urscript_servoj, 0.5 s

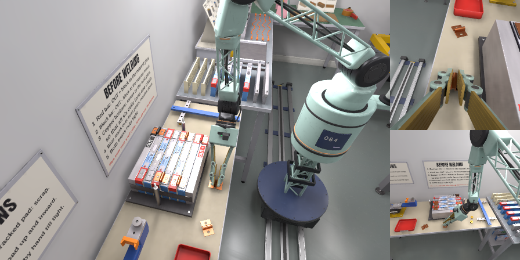R joints 69 56 130 118 46 -9, 464 -516 34, 68 0 -73, 0 -100 0, 12. Torso joints 224. Camera 1043 -472 904, -70 -17 -70, -24 97 0
servoj([1.1962, 0.9857, 2.2763, 2.0573, 0.8026, -0.1539])
rq_move(238)
set_torso([0.224])

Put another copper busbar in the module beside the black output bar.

servoj([1.2156, 0.8346, 2.2952, 1.9146, 0.7476, 0.0184])
rq_move(255)
